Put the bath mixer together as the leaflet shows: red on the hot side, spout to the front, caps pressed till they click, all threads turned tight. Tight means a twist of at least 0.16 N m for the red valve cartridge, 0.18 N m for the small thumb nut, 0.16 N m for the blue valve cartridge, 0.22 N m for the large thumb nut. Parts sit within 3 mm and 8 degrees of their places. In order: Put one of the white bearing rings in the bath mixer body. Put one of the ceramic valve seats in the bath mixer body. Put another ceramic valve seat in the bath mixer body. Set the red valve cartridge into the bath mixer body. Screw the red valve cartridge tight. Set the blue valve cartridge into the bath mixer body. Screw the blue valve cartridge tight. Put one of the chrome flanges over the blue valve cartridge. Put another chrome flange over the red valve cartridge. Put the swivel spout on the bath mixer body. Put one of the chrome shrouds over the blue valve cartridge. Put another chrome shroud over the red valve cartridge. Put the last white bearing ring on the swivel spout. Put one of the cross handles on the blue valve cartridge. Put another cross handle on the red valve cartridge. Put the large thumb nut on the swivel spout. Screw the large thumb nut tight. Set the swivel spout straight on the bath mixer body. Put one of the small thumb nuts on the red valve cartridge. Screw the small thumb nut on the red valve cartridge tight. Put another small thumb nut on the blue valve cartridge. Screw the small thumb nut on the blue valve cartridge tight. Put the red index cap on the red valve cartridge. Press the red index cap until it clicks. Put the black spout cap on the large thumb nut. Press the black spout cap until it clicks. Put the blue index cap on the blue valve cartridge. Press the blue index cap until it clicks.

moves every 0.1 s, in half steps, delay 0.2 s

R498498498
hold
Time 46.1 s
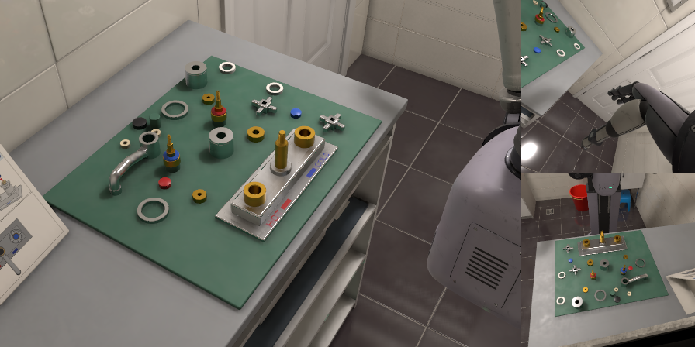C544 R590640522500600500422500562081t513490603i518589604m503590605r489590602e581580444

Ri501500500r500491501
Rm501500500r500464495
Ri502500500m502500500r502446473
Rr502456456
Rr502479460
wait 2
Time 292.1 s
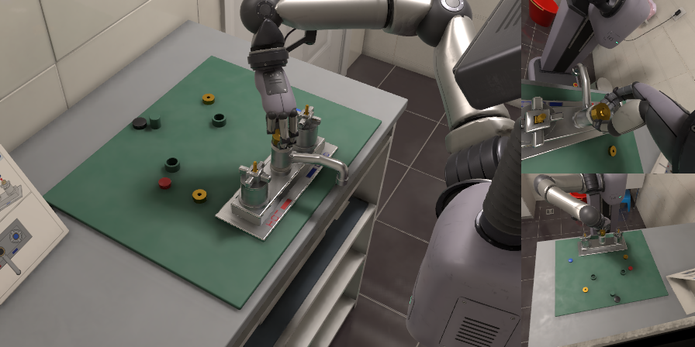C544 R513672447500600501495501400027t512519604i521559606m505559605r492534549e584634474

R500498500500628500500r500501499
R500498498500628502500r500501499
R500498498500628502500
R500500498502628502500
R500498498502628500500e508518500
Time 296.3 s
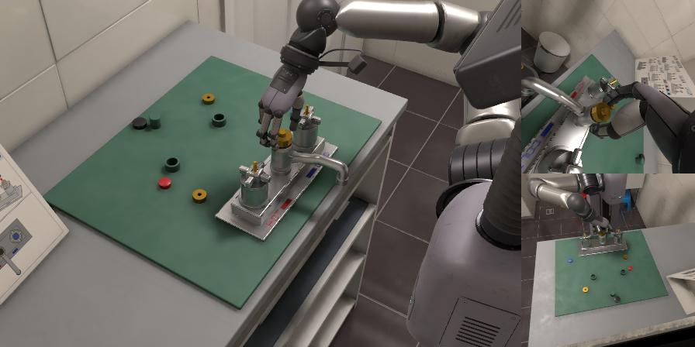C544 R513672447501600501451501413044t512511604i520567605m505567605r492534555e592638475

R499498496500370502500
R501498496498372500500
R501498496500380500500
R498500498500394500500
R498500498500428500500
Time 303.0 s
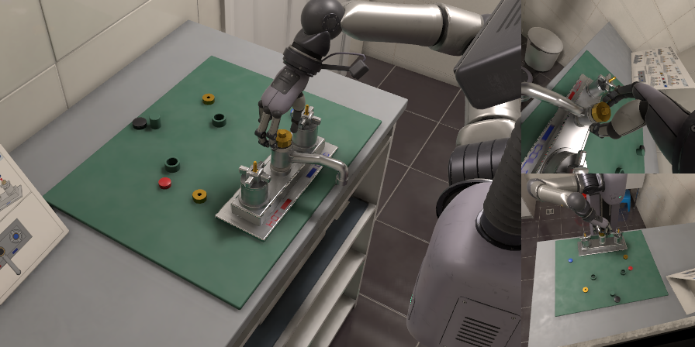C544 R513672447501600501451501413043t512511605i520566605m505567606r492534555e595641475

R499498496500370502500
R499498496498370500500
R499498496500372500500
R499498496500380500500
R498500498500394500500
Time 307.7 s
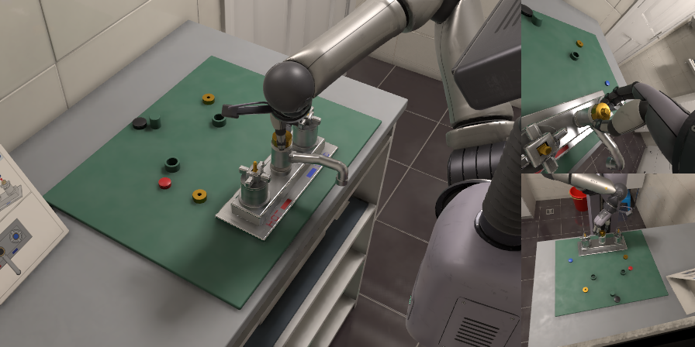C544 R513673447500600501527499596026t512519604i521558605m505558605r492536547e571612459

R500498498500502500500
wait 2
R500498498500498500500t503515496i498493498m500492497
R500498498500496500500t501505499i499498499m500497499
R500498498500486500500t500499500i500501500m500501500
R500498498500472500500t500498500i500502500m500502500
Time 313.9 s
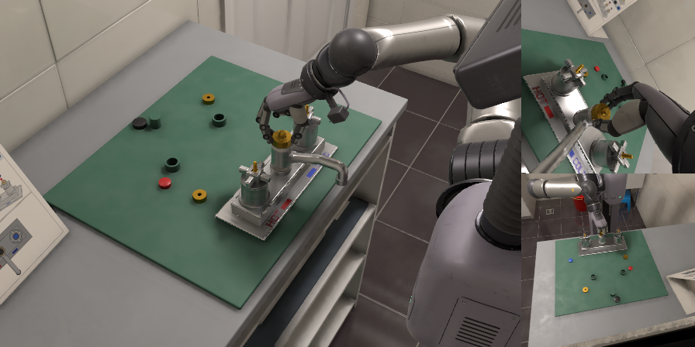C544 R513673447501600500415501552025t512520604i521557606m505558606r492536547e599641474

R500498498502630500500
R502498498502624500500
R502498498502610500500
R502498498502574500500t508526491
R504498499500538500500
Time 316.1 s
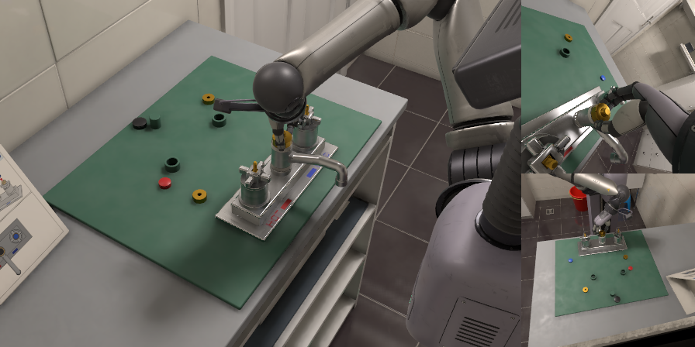C544 R513673447500600500528500596026t509519604i521557606m505558605r492536547e570611459

Rt501497500i500503500m500503500
Rt501496500i500504500m500504500
Rt502492500i499511499m500509500r500499504
Rt503495500i499508499m500506499
Ri498504499r500499504
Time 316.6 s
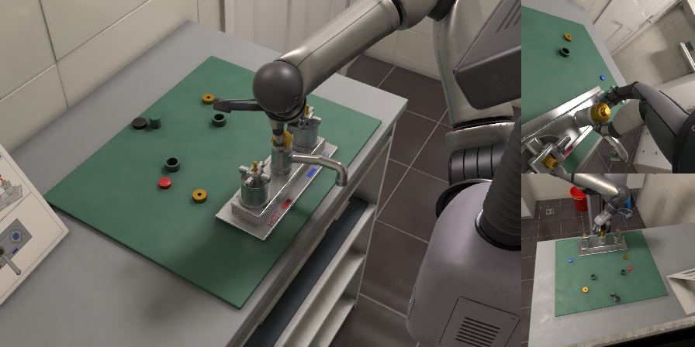C544 R513673447500600500529500596038t509514604i522563606m505564606r492536548e570611458

Rt502500500i499500500r500499504
R500496498r500499504
R508482494
R519468488502502500500r500499502
R545478473502506500500
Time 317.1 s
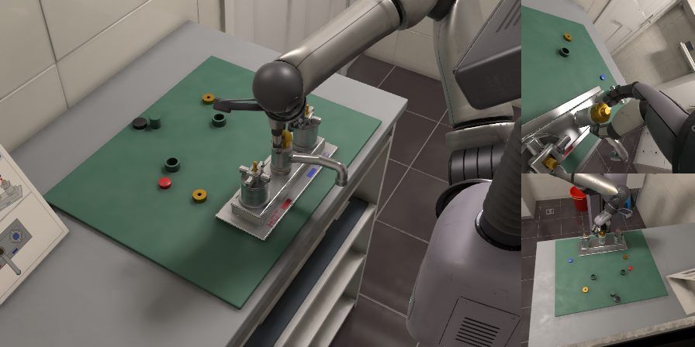C544 R513673447500600500529500596044t512511604i520568605m505568605r492534554e570611458

R572500461500510500500
R589524453500512500500e536500506
R586534454500512500500e529504509
R565540466500510500500
R540540478
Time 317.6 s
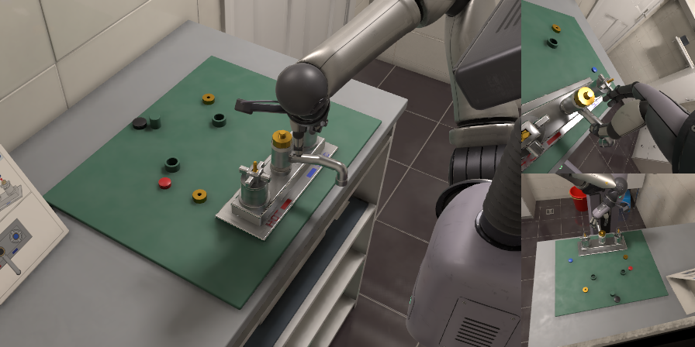C544 R525672440500600501534500594044t512511604i520568605m505568605r492534555e578609459

R517528489
R505514495
hold
hold
hold
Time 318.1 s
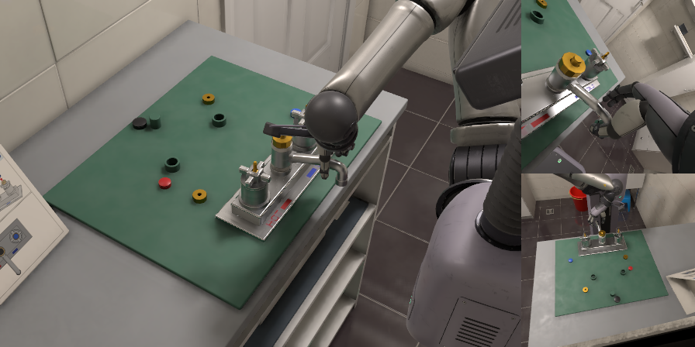C544 R532678437500600500537500593044t512511604i520568605m505568605r492534555e578610459

R493498486
R489498475500502498500
R487500475
R490500481500504500500
R494500490500504500500
R495498493500504502500i500498500m500499500
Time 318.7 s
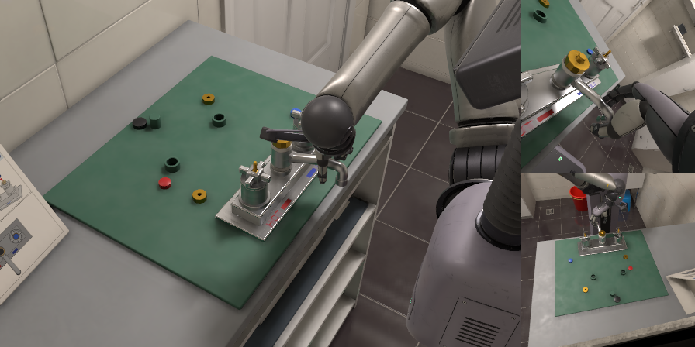C544 R531678434501600501538499593045t512511604i520568605m505568605r492534555e574608456

R494498490500504500500m500498501
R494498490500506500500i499496500
R494500490m500496500
R494500490500506500500i499494499
R494500490i500493499m500494499
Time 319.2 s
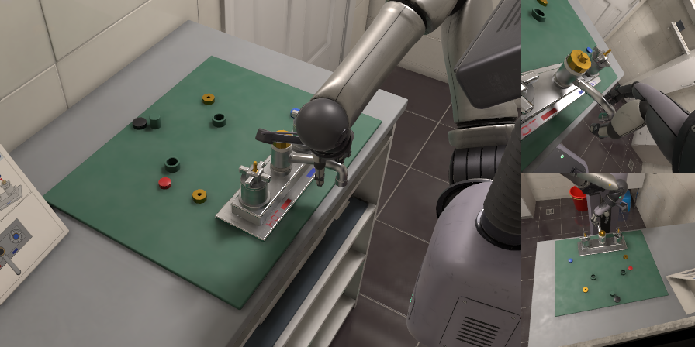C544 R530678433500600501542499591047t512511604i520571606m505571606r492534555e572607455

R494500490498506500500i500492499
R492500488i500491500m500493499
R492500488500504502500i499490500m500492499
R494500488500502502500m500491498
R494498490500502502500i499488499m500490498
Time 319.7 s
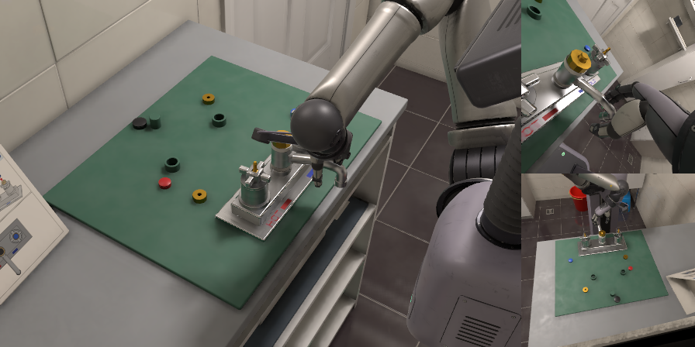C544 R530678432501600500545499589048t512511604i520572605m505571606r492534555e571606454

hold
Ri499487499m500489498
R495500493i499487499
Ri499486499m500489498
Rm500489498
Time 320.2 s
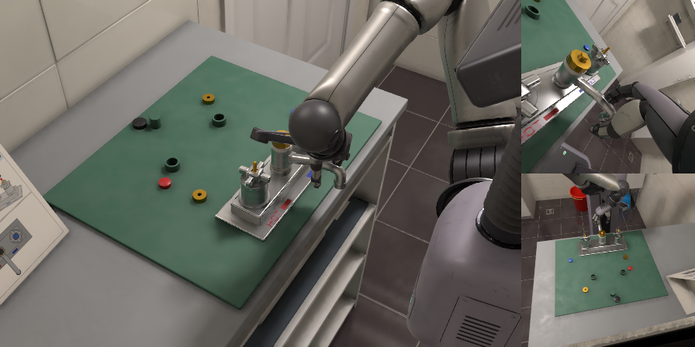C544 R529678432500600500546499589046t512511604i520570605m505569605r492534555e570606454

R495498493i499487498
R502498502i499487498e513494497
R506498510e523494499
R506498510
hold
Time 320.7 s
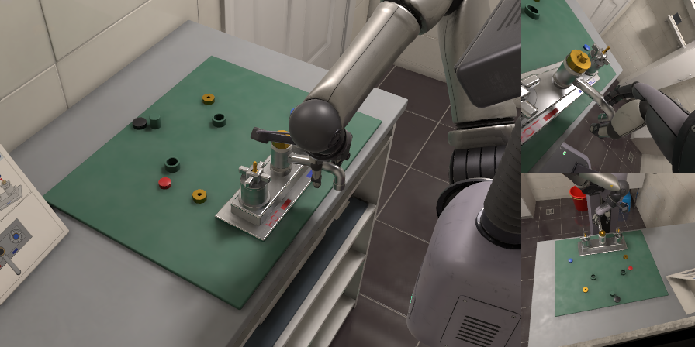C544 R530678432500600500546500589042t512511604i520565605m505565605r492534555e572605454

Ri500495499m500498499
Rm499500500
Ri500498500m500502500
Ri499500500m500503501
Ri499501500m500504501
Ri500501500m500505501
Ri500502500
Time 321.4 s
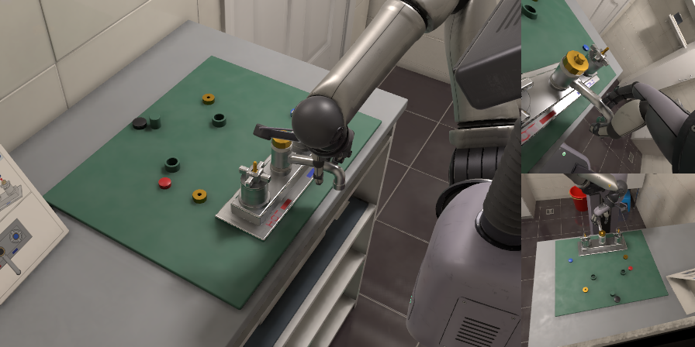C544 R530678434500600500546500589039t512511604i519562605m505564605r492534555e574605454

Ri500502500
Ri500503500
R498496498t500501500
R490476498i501502500
R476454499500496500500
R440442501500492500500
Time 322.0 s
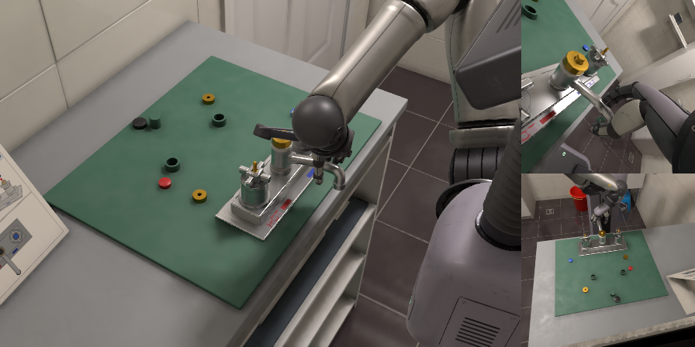C544 R530677434500600500546500589042t512512604i520566605m505567605r492534555e574605454

R407444503500486500500e456490476
R380452503500484500500e433494470
R372464506500482500500
R372492504500482500500e419498451
R378526505502482500500
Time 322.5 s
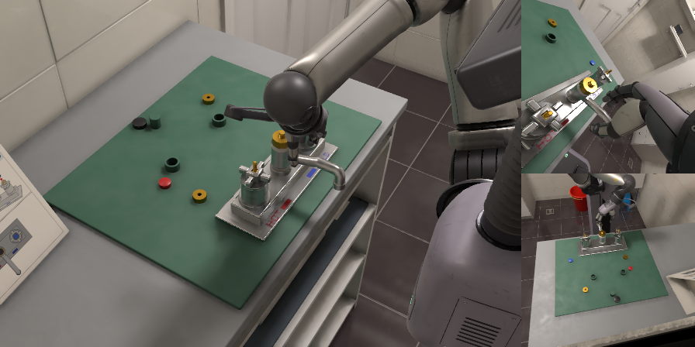C544 R514667434500600500539500592042t512512604i520566605m505567605r492534555e565603448

R386562505502484500500
R396584505502484502500
R406596505500486502500
R415596503500486502500e420556484
R434586501e435554489
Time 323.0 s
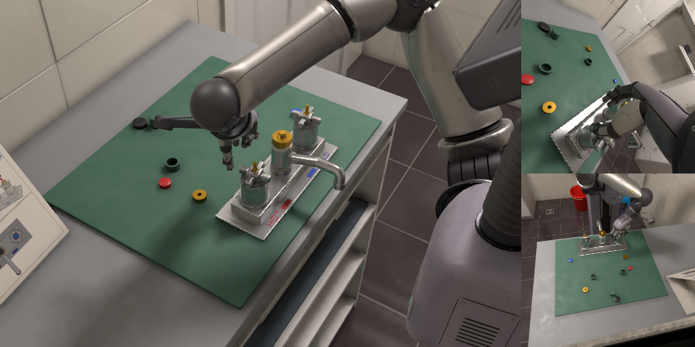C544 R487678436501600500527500596042t512512604i520566605m505567605r492534555e546608440

R457570500502494502500
R480542499502496502500
R494518499
hold
R500500498
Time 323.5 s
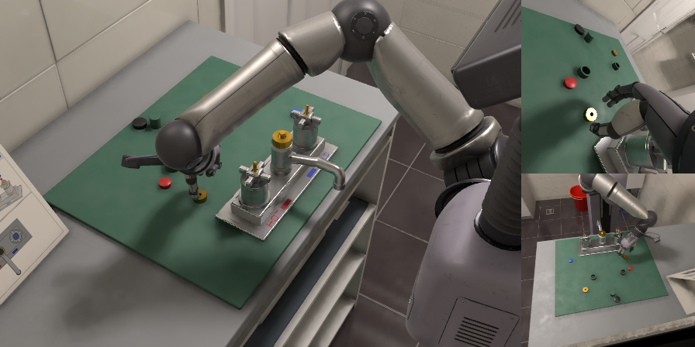C544 R477691436501600500522500598042t512512604i520566605m505567605r492534555e536616438

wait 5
R502498500
hold
hold
hold
hold
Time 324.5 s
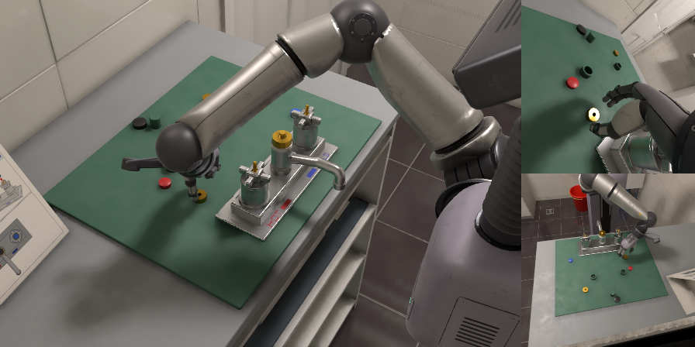C544 R477691437500600500522500598042t512512604i520566605m505567605r492534555e536616438

R500494498500480500500
R500490498500458500500
R502490498500430500500e542480532
R502492498500410500500e555482547
R500496498500398500500e563490557
R500496498500394500500
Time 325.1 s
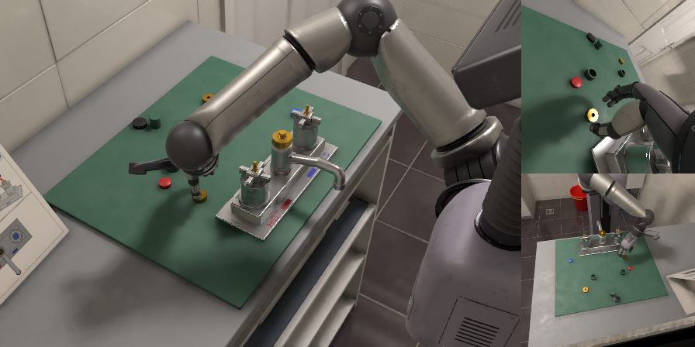C544 R477690437500600500495500600042t512512604i520566605m505567605r492534555e542613442

R501496496500394500500
R501496496498394500500e573516568
R501496496498392500500
R500496500500392500500
R500496500500392502500
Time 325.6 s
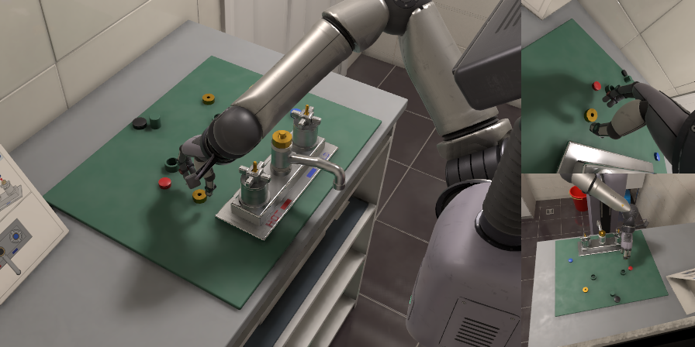C544 R477690436501600500425500566042t512512604i520566605m505567605r492534555e557615456

R500498498500394502500e549550554
R500496498500396502500
R500496500500396500500
R498496500500396500500
R498498500500394500500
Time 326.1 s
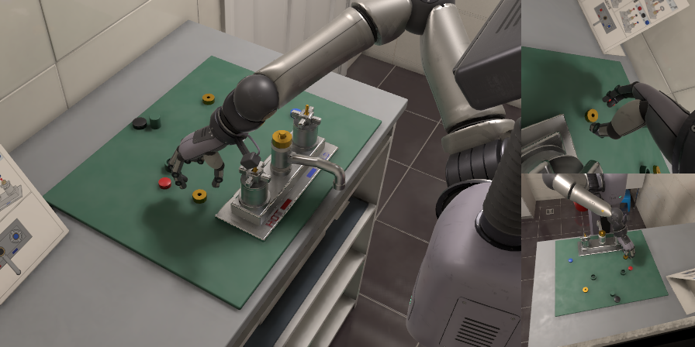C544 R478689436501600500401501485042t512512604i520566605m505567605r492534555e567625467

R498498500500392502500
R500496498500390502500e457560507
R501496496500390502500
R501496496500390500500
R499498496500392500500
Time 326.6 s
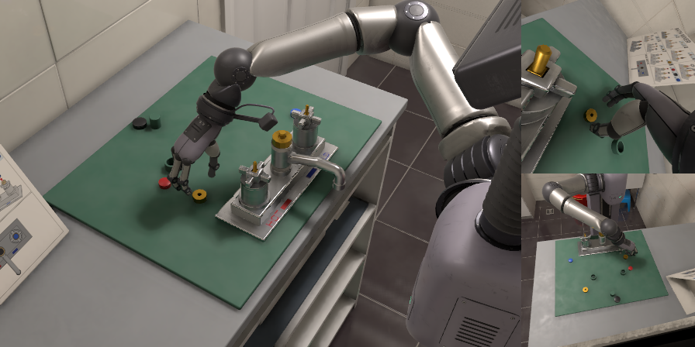C544 R477689437501600500435501424042t512512604i520566605m505567605r492534555e561638471

R499496496500392500500
R498498498500394500500
R500498498500398500500e418518446
R500508498500414500500
R501518496500434500500
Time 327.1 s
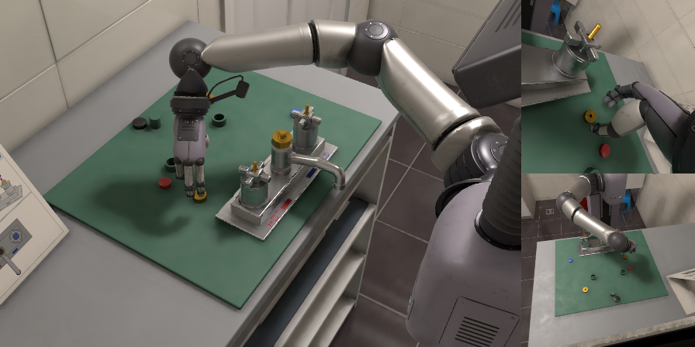C544 R477688437500600500510500400042t512512604i520566605m505567605r492534555e543642462

R502518498500462500500
hold
hold
hold
hold
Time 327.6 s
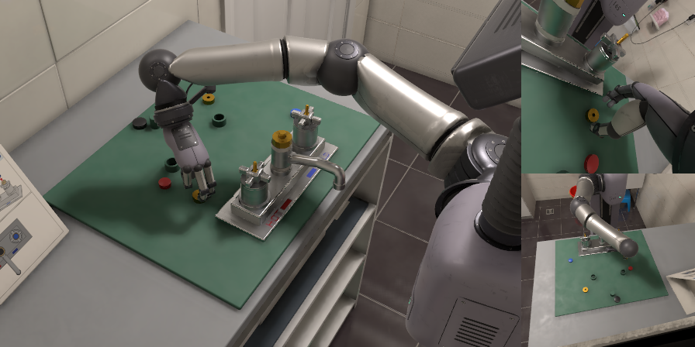C544 R477691437500600499546499411042t512512604i520566605m505567605r492534555e537645457

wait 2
R499514496502498500500
R499530496
R499538496
R500530498
R500518498
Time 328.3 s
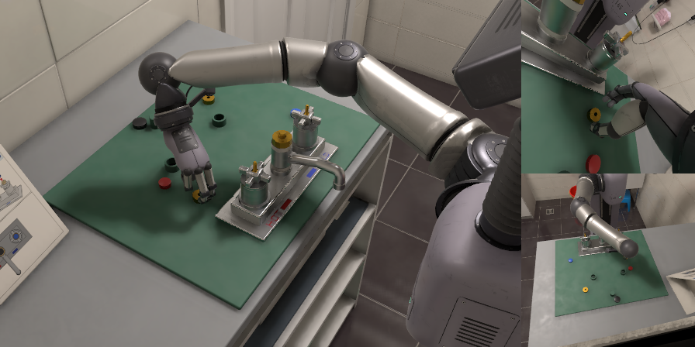C544 R477695436500600500546500411042t512512604i520566605m505567605r492534555e536646457

hold
hold
hold
Rt500509500i500492500m500492500
Rt500512500i500488500m500488500
Rt500512500i500489500m500488500
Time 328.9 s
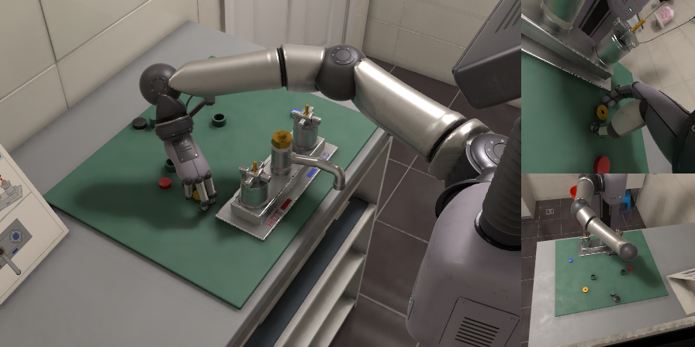C544 R477697436500600500546500411042t512512604i520566605m505567605r492534555e536647457

Rt500503500i499499500m500499500
Rt501508498i499497499m500498499r500500498
Rt502514495i499494498m500495497
R500496498t502515495i499493498r500500497
R502490498i499491498m500493498
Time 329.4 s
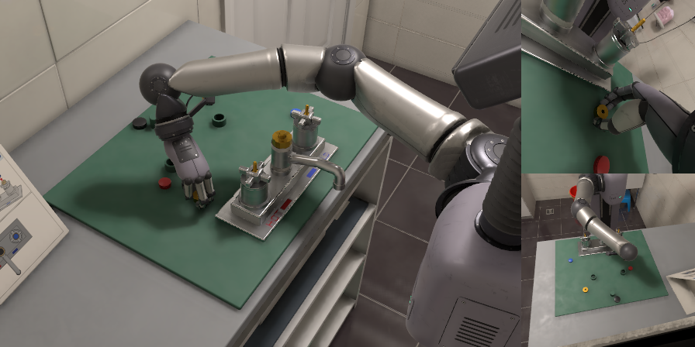C544 R477698436500600500546500411020t513525604i520557605m505556605r492534554e536647457

R500482498t501510497i499492498m500494498r500500498
R501474496t500507498i499493499m500496499r500500498
R501470496i499494499r500500498
R503466497r500500498
R502470498t501509498r500500498
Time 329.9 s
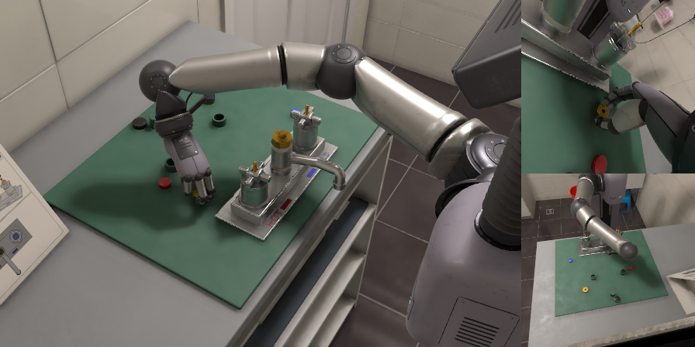C544 R477695436500600500546500411019t513524604i520556605m506556604r492534551e536646457

hold
hold
Rr500501499
hold
hold
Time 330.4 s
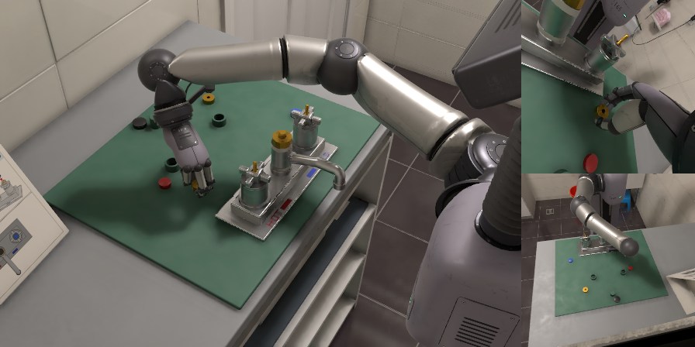C544 R477690437500600500546500411019t512524604i520556605m506556604r492535548e537644456

R510480494
R521458490r500501499
R536432486
R550418481500498500500e543466526
R560410479e549468530
R567408476t502510498i499494498r499501499e553466528
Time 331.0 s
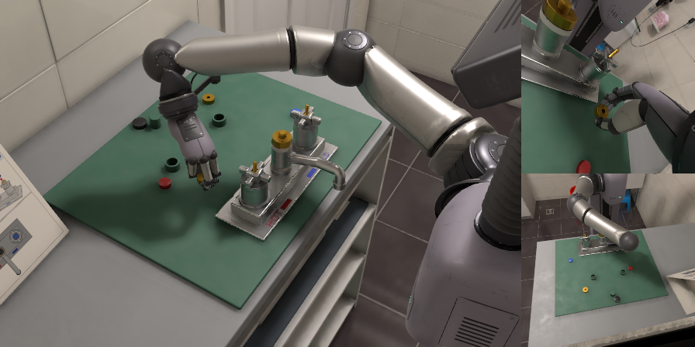C544 R482681435500600500547500412019t512524604i520556605m506556604r492535547e541639459

R571416475500496498500t502511497i499493498m499495499
R574428474t502513496m499494498
R565452476t502514496i499492498
R552474481t502515496i499491498m500493498
R531490489
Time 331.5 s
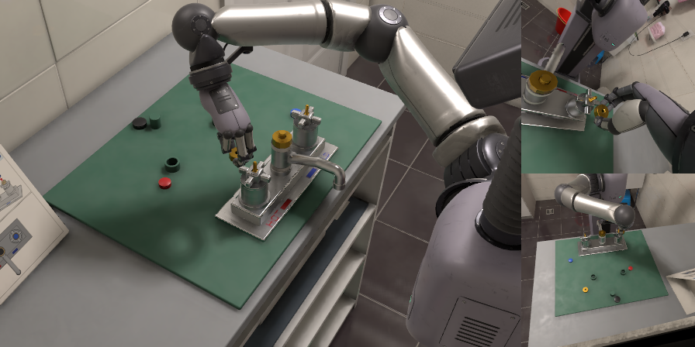C544 R498664430500600501549501413018t513525604i520556605m505555604r491536546e553633465

R514496493498498500500t501510498i499493498m500496499
hold
Rt501510497
hold
hold
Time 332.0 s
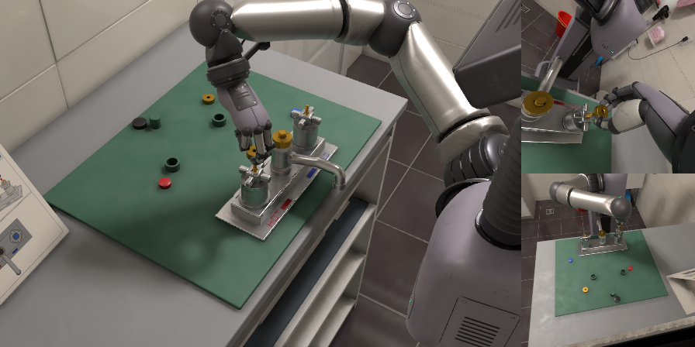C544 R501664429500600500549500413019t512524604i521555605m505555605r491536546e556632466

hold
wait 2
R502508498
R504516499
R504522499
R502520498
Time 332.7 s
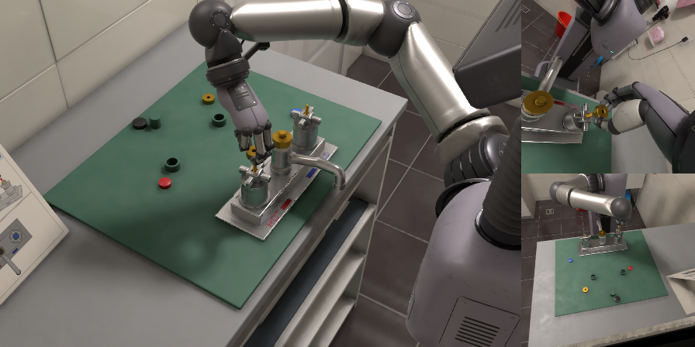C544 R501664429500600500549500413019t512524604i521555605m505555605r491536546e556633467

R500518498502500500500
R500514498
R500510498
hold
hold
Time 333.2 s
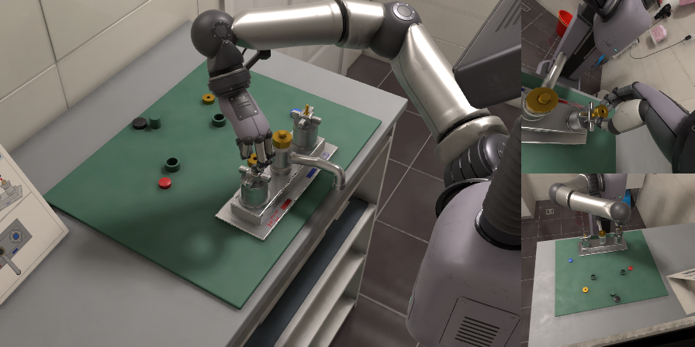C544 R501669429500600500549500413019t512524604i521555605m505555605r491536546e556634467

hold
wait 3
R500508498
R500518498
R500518498
hold
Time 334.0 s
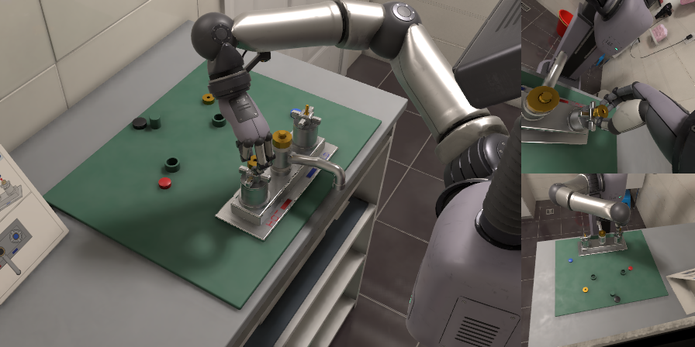C544 R501670429500600501549500413019t512524604i521555605m505555605r491536546e556635468

hold
R500500498500518500500t502514496i498492498m501495498
R500500498500538500500t502516496m501494498
R502500500500574500500t503516495i498491498m500494498
R502502500500604500500e583512531
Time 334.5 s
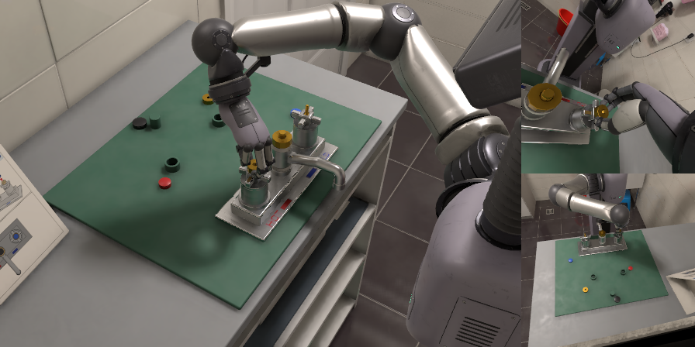C544 R501672429500600501542500409018t512524604i520555605m506555605r491536546e558635469

R502500500500626502500
R502500500500634502500
R502500500500636502500
R502502498500636500500e588510512
R502502498500636502500
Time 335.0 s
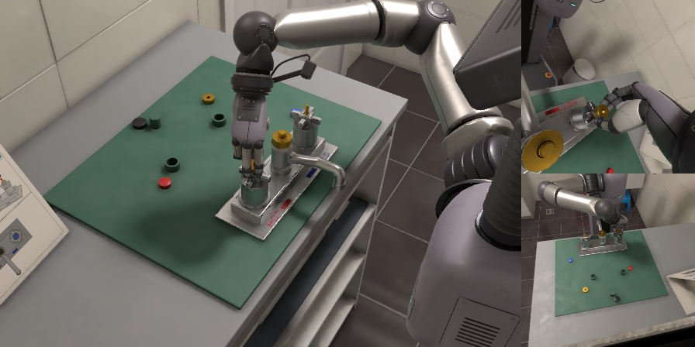C544 R501672429500600501457501410018t512525604i520555605m505555605r491536546e578637474

R502500498500636502500
R502500498500636502500
R502500498500636502500
R502502498500636502500
R502500498500636502500e442424464
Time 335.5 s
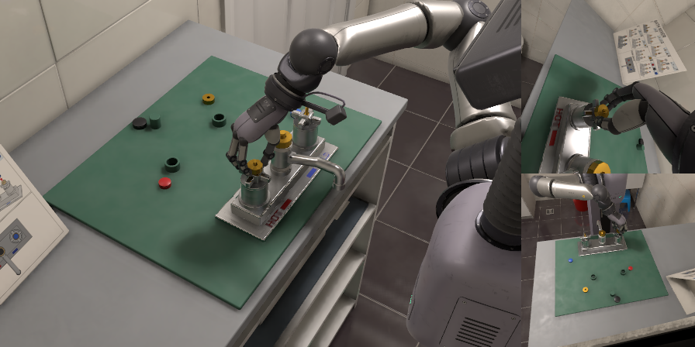C544 R502672429501600500401501488018t512525604i520556606m505555605r491536546e587633473

R503500497502636502500
R501500496502636500500t502514496i498489496
R501500496502636500500
R501500496502636500500e401434420
R503500497502628500500
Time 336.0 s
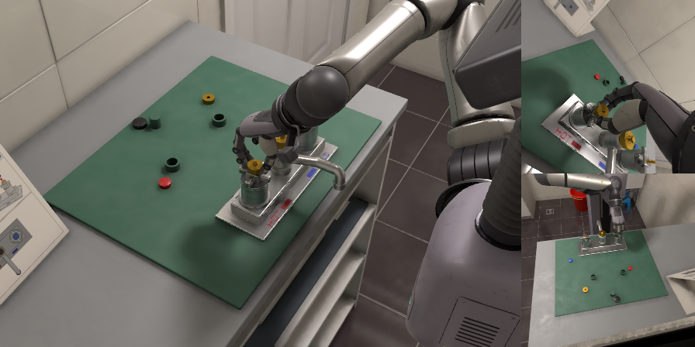C544 R502672429500600499437501578018t513525604i520556605m505555605r491536546e571615462

R503500497502612498500
R503500497502574498500
hold
R502500498
R502500498500502500500
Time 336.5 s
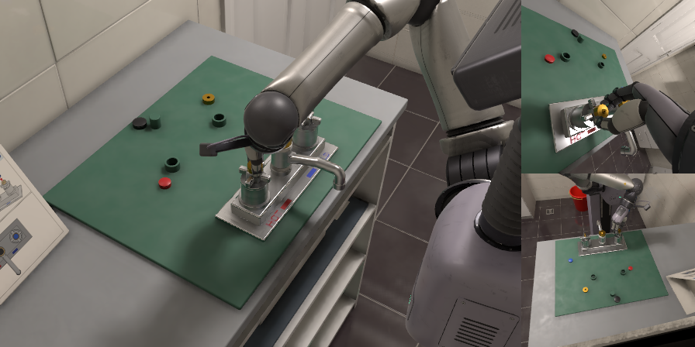C544 R502672429500600500502500600018t513524604i520555605m505555605r491536546e558608450

hold
hold
R502500498500498500500t501511497i499492498m500496498
R502500498500494500500t500504499i500497499m500499499
R502500500500486500500t500499500i500501500m500501500
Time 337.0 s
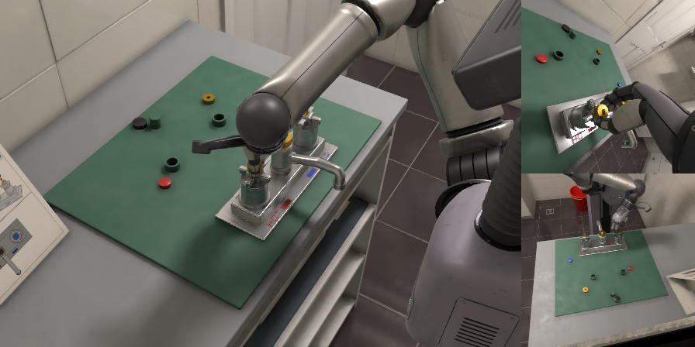C544 R502672429500600501505499600018t513524604i520555605m505554605r491536546e557608450

R502500500500470500500t500498500i500502500m500502500
R502500500500438500500t500497500i499503500m500503500
R502500500500404500500t500496500i500504500m500505500
R500498500500382500500t499494500i500506500m500506501r500499504e582540570
R500496500500374500500i500504500
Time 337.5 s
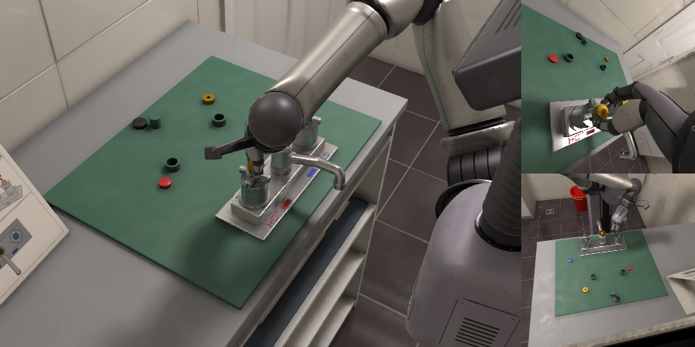C544 R502672429500600500465500594027t513520604i520560605m505559605r491536546e563609454

R500496500500374500500r500499504
R498498500500374500500m500502500r501499504
R498498498500372500500m500501500r501499504
R498498498500372500500r500499504e563590547
R498498500500372500500r500499503
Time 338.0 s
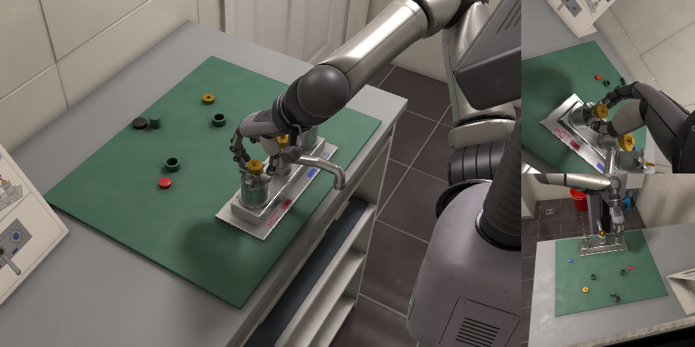C544 R502672429501600500406501535035t513515604i520563605m505563605r492535553e582624469

R498500502500374500500
R496498499500374502500
R496498499500372502500
R497498497500372502500
R497498497500372502500e433506499
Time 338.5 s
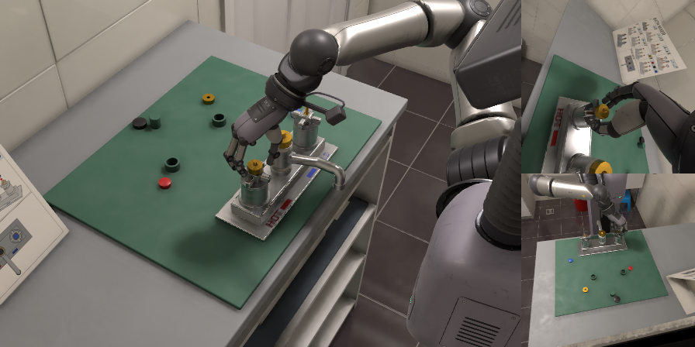C544 R502672429501600500417501445035t513515604i520563605m505563605r492534556e586636474

R499498496500372500500
R499498496500370500500
R499498496500370500500
R499498494498372500500
R499498494500372500500
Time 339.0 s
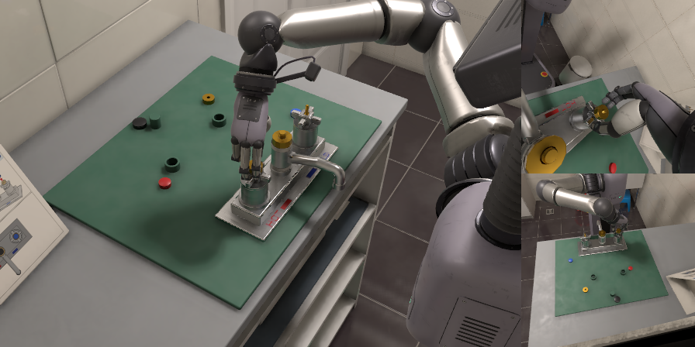C544 R501671429500600501507501400035t513515604i520563605m505563605r492534556e569635472

R501498494500374500500e405498458
R501500496500382500500
R500500498500396500500e440480458
R502498498500430500500
R502496498502464500500
